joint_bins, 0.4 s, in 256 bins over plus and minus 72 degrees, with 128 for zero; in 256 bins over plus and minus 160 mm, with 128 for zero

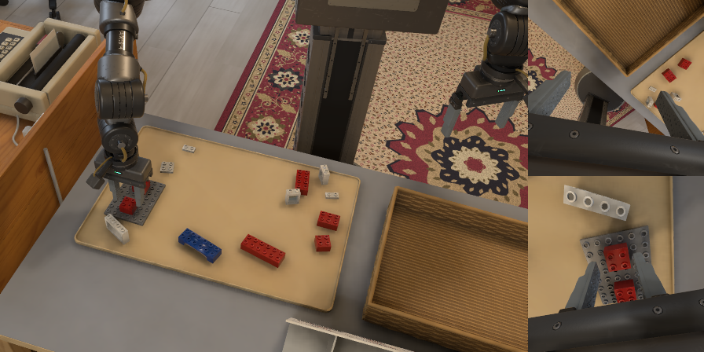R joints 91 53 -119 71 -63 9 -55, 536 -533 55, 0 0 -100, -25 -97 0, 44. L joints 138 11 -139 102 -44 39 -166, 528 160 333, 0 0 -100, 31 -95 0, 110. Torso joints 758. Camera 1373 -275 1087, -67 3 -74, -3 100 7

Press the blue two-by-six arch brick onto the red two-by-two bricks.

134 114 124 129 126 132 95 103 128 128 128 128 128 128 128 255 128
